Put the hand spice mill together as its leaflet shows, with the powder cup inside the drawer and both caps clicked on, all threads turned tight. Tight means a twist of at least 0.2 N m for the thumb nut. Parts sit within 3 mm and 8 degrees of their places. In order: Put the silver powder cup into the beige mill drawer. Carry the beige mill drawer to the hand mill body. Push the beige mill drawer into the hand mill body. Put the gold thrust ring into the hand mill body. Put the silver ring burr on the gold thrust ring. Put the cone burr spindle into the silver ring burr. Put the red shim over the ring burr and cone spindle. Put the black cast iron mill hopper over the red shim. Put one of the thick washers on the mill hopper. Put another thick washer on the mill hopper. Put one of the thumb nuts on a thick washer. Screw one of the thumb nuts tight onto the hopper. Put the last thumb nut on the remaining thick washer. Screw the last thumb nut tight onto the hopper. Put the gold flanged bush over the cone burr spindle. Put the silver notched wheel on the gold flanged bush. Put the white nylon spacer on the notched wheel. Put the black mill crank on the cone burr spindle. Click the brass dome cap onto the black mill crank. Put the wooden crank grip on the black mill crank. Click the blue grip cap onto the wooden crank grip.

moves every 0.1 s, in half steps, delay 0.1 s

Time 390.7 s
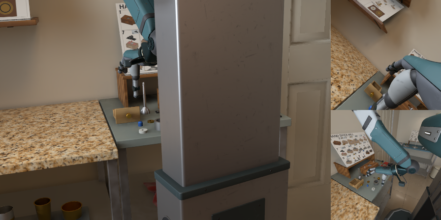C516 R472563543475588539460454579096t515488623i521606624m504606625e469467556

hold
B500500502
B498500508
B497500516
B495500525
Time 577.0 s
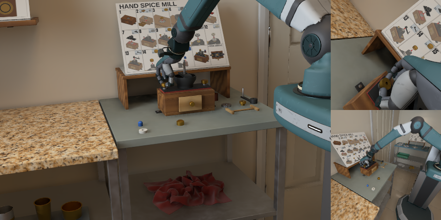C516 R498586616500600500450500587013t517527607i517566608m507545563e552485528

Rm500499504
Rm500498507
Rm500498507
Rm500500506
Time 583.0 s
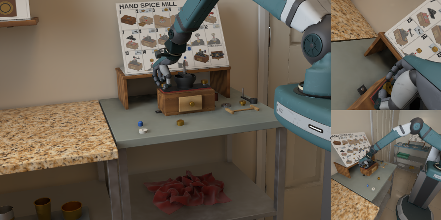C516 R494587614501600500448500586015t517526607i517568608m506543574e550486528

R550500509500508500500
R544500528500508500500
R518502536
R481500521500498500500
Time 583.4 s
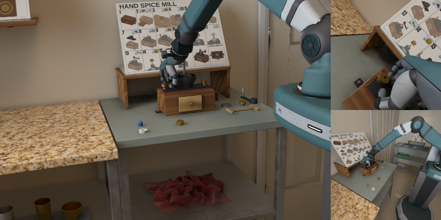C516 R501587617500600500452500588015t518526606i517569608m506543574e553485529

R453500492500494500500
R452500477500492500500
R468498486
hold
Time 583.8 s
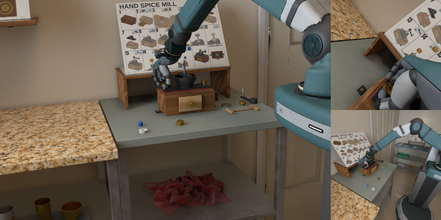C516 R493587616500600500448500586015t517525607i517568608m506543574e550488529

hold
hold
hold
R498500501
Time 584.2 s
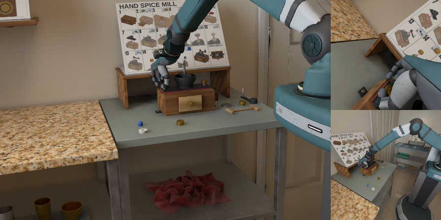C516 R493587616500600500448500586015t518526606i517568608m506543574e550488529

hold
Rt499500500
hold
hold
R508500484
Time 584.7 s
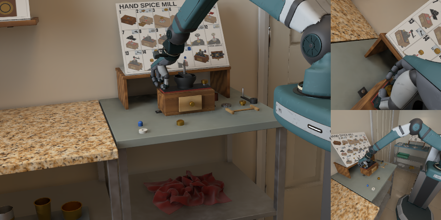C516 R493587616500600500448500586015t517526606i517568608m506543574e549488529

R519500475
R539500492500504500500
R551500520500510500500
R532504536
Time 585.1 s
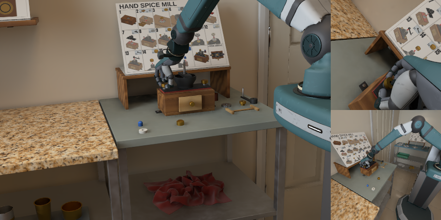C516 R499587616500600501451500587016t517526606i517571608m506543574e552484528

R500502532
R465500505500496500500
R449500480500492500500
R469498466500492500500t502500500
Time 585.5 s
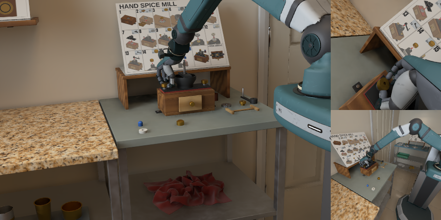C516 R497587618500600500451501587016t514525607i517568608m506543574e552488530

R499500471t504501499
R535502495500504500500
R551498520500510500500t501500500
R531502534t499500500
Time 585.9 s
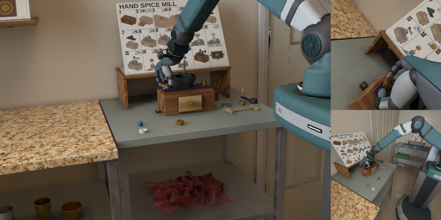C516 R499587615500600500451500587017t518525606i517571608m506543574e552485528

R500502532
R466498507500496500500
R451500478500492500500
R468498464t502501500
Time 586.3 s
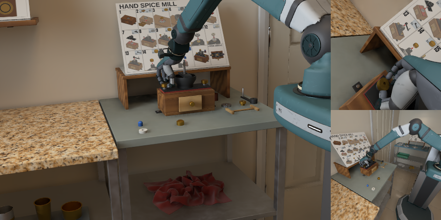C516 R496587617501600499450501586017t514524607i517568608m506543574e550488529

R499500471t504502499
R535502495500504500500
R553498519500508500500t500501500
R531500534500506500500
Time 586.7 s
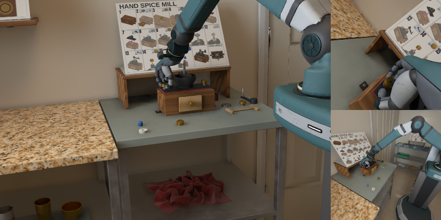C516 R499587615500600500451500587016t518526606i517571608m506543574e552485528

R500502532t499500500
R466500507500496500500
R449500480500492500500
R468498464t502501500
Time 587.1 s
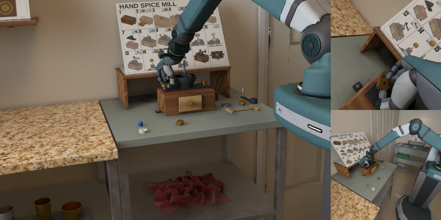C516 R496587617500600499449501586017t514524607i517568608m506543574e550488529

R499500471
R537502494500504500500
R553498519500508500500
R531500534
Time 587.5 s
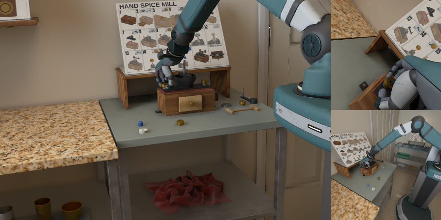C516 R498587615500600501450500587017t517526606i517571608m506543574e551485528

R500500532
R464500508500496500500
R449500480500492500500
R468500464
